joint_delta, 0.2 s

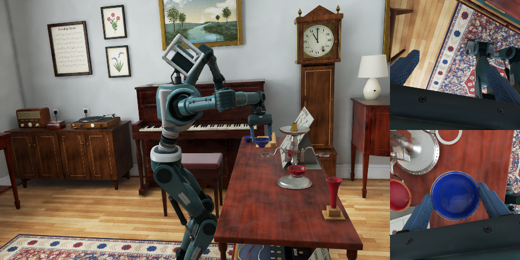R joints 107 56 -107 112 -94 100 -36, 423 -314 187, 0 -33 -94, -100 0 0, 72. L joints 153 -16 132 127 40 53 -72, 299 379 243, -1 -1 -100, -6 -100 1, 110. Torso joints 388. Base. Camera 50 -1879 592, 3 98 -21, 100 -4 -6

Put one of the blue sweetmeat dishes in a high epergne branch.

R546642498574436476195494 L501499500500500501501500 B500500500
